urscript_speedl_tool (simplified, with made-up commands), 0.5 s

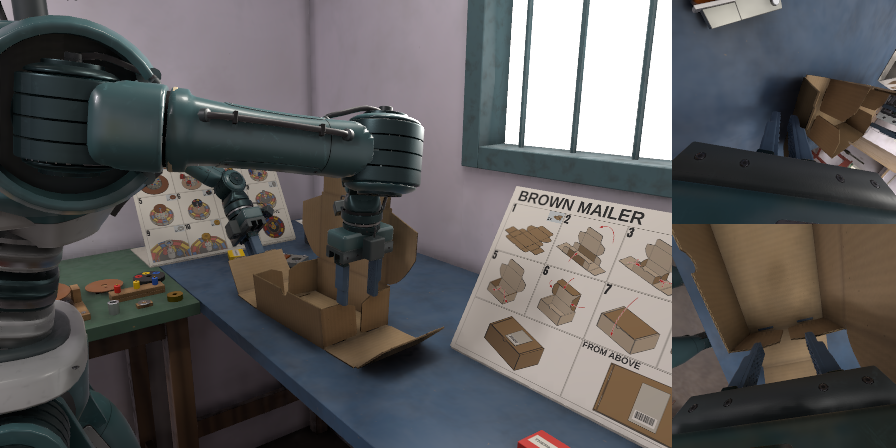R 32 363 911, -5 100 6, 79 1 61, 58. L -180 407 1212, 38 79 -48, 48 -61 -62, 13. Base. Camera 451, 0 25 97, 100 2 0

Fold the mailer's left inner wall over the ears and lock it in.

right: speedl(in_tool([0.000, 0.000, 0.000, 0.00, 0.00, 0.00]), a=5)
right: rq_move(120)
left: speedl(in_tool([-0.001, 0.113, -0.011, -0.12, 0.04, 0.00]), a=5)
left: rq_move(176)
set_base([0.000, 0.000, 0.000])
